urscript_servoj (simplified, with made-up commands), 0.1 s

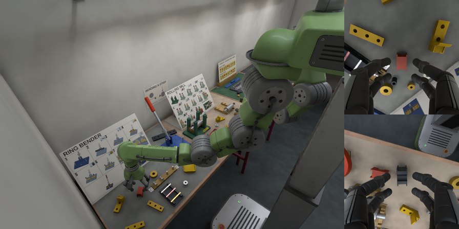R joints 33 -34 48 89 46 -129 -93, 323 -353 80, 0 0 -100, -28 96 0, 43, tips 18 -29 147, 18 30 147, -18 29 147, -18 -29 147. L joints 40 9 34 52 141 116 -38, 446 503 66, 0 0 -100, 76 65 0, 43, tips 18 29 147, 18 -29 147, -18 -29 147, -18 29 146. Torso joints 826. Base. Camera -61 698 841, 61 -55 -58, -71 -71 -7
right: servoj([0.5768, -0.5970, 0.8397, 1.5515, 0.8077, -2.2428, -1.6301])
right: rq_move(168)
right: set_thumb([0.018, -0.029, 0.147])
right: set_index([0.018, 0.030, 0.147])
right: set_middle([-0.018, 0.029, 0.147])
right: set_ring([-0.018, -0.029, 0.147])
left: servoj([0.6967, 0.1586, 0.5922, 0.9060, 2.4647, 2.0284, -0.6677])
left: rq_move(168)
left: set_thumb([0.018, 0.029, 0.147])
left: set_index([0.018, -0.029, 0.147])
left: set_middle([-0.018, -0.029, 0.147])
left: set_ring([-0.018, 0.029, 0.146])
set_torso([0.826])
set_base([0.000, 0.000, 0.0000])

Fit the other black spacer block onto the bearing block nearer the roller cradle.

right: servoj([0.5732, -0.5938, 0.8368, 1.5479, 0.8041, -2.2380, -1.6262])
right: set_thumb([0.018, -0.030, 0.147])
right: set_index([0.018, 0.029, 0.147])
left: servoj([0.6972, 0.1596, 0.5917, 0.9052, 2.4648, 2.0282, -0.6681])
left: rq_move(167)
left: set_thumb([0.018, 0.030, 0.147])
left: set_index([0.018, -0.030, 0.147])
left: set_middle([-0.018, -0.030, 0.147])
left: set_ring([-0.018, 0.030, 0.147])
set_base([0.000, 0.000, -0.0001])
